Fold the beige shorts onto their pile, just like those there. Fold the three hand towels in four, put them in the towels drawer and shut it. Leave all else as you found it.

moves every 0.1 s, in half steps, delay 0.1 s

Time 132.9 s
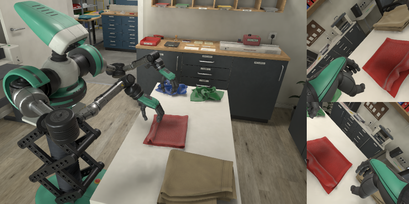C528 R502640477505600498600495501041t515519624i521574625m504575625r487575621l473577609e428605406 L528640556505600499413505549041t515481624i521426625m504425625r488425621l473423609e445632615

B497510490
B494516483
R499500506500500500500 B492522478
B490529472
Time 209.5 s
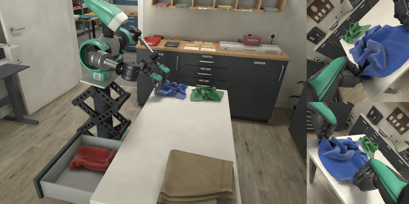C528 R513670628503600499599497510001t515537625i521553626m503554626r487547622l472549609e473606542 L531676682502600500409502541000t515462626i522446627m503447627r488452622l472451610e465599760

Lt502475491i498513495m501507496r500501500
Lt504463484i497519492m501510494
Lt504461482i498521491m501511494
L502500499t504464482
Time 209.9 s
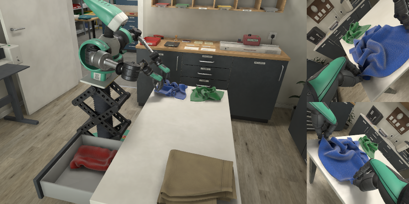C528 R513670628503600499599497510001t515537625i521553626m503554626r487547622l472549609e473606542 L531676682502600500409502541000t515456625i524446627m504453624r488453622l472451610e465599760

hold
L501500497i497523490
hold
hold
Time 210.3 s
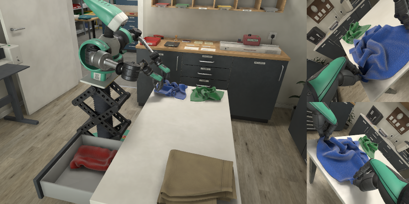C528 R513670628503600499599497510001t515537625i521553626m503554626r487547622l472549609e473606542 L531676681502600500409502541000t515454624i522445627m505454624r488453622l472451610e465600760

hold
L501500497
hold
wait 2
R503490493e499488498 L500486496500502500500
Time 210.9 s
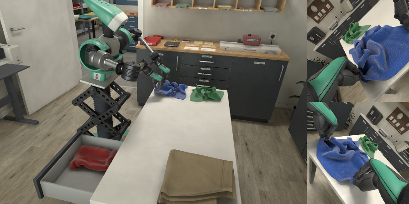C528 R513670628503600499599497510001t515537625i521553626m503554626r487547622l472549609e473606542 L531677681502600500409502541000t515454624i523445627m505454624r488453622l472451610e466600760

R504480488499502498500 L502470492499502498500
R505470482 L501456487500502496500
R506466480499502498500 L500450486500502496500
R508464478500504496500 L502446484500504496500
